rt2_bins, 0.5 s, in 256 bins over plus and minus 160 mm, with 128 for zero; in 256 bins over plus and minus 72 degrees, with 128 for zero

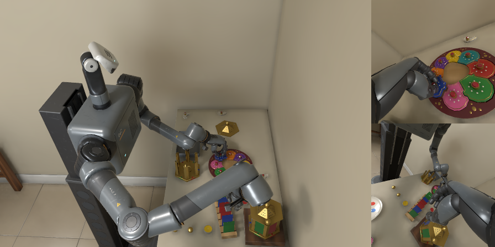R 562 -190 1085, 0 0 -100, -50 87 0, 21, tips 17 28 124, 25 66 125, 6 65 124, -13 40 66. L 454 268 821, 11 -4 -99, -79 -60 -6, 5, tips 17 -38 122, 25 -59 124, 6 -59 124, -14 -43 56. Base. Camera 591 -847 2050, -19 72 -67, 98 20 -6

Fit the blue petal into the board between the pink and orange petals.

0 128 128 128 128 128 128 198 128 128 128 128 128 128 128 128 128 128 128 128 128 128 123 128 128 128 255 128 128 128 128 128 128 128 128 128 128 128 128 128 128 128
